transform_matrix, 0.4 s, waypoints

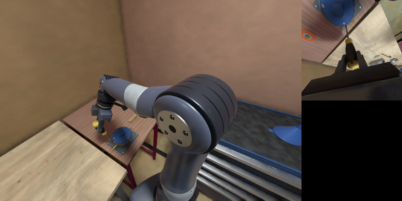R 398 228 200, -3 46 -89, -100 -10 -1, 32. Base. Camera 19 121 612, 71 -30 -64, -39 -92 0
matrix: 0.093 -0.995 -0.034 0.398 -0.885 -0.098 0.456 0.228 -0.457 -0.012 -0.889 0.200; gripper: 0.032
base: 0.000 0.000 0.000

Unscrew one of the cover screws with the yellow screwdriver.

matrix: 0.096 -0.995 0.009 0.399 -0.993 -0.095 0.069 0.223 -0.068 -0.015 -0.998 0.201; gripper: 0.029
